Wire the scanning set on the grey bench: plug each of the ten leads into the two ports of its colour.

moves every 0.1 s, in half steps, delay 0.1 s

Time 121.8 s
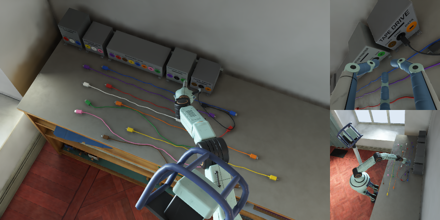C564 R527897468511565575502575434031t500476646i520512646m480511647e543807353

R510498497492478468500
R510498497493480470500
R510500497493478470500
R510502497494478468500
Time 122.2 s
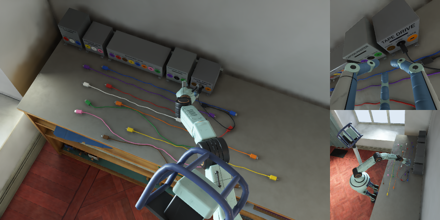C564 R529897467514566573530568433031t500476646i520512646m480511647e544806353

R512500498494480468500
R510500497492478468500
R510500497493478470500
R512500498493480470500
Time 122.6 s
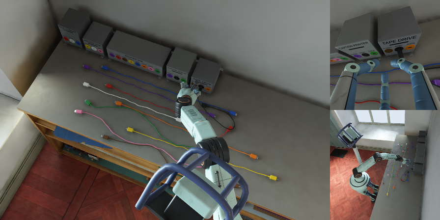C564 R532897466517567572556554437031t500476646i520512646m480511647e544806353

R512502498493480470500
R510502497493478470500
R510502497492478468500
R512502498493480470500
